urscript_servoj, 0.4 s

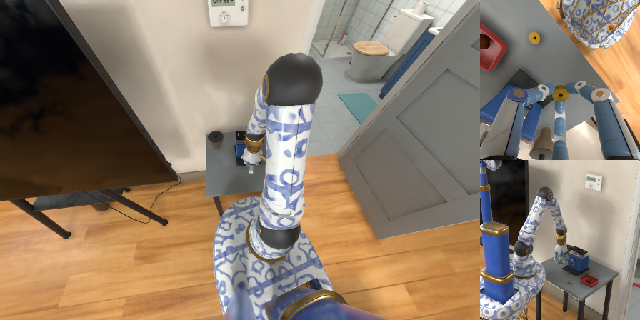R joints 16 23 4 133 -4 24 -103, 385 -72 791, 1 0 -100, -6 100 0, 20, tips 0 -18 146, 16 10 146, -16 9 146. Torso joints 465. Base. Camera 6 127 1477, 53 -19 -83, -34 -94 0
servoj([0.2748, 0.3985, 0.0635, 2.3159, -0.0623, 0.4224, -1.7950])
rq_move(218)
set_thumb([0.000, -0.018, 0.146])
set_index([0.016, 0.010, 0.146])
set_middle([-0.016, 0.009, 0.146])
set_torso([0.465])
set_base([0.000, 0.000, 0.0000])

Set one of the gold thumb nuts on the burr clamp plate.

servoj([0.3543, 0.3755, 0.2072, 2.0271, -0.1141, 0.7488, -2.1745])
rq_move(244)
set_thumb([0.000, -0.007, 0.142])
set_index([0.003, 0.002, 0.140])
set_middle([-0.004, 0.003, 0.140])
set_base([0.000, 0.000, 0.0002])
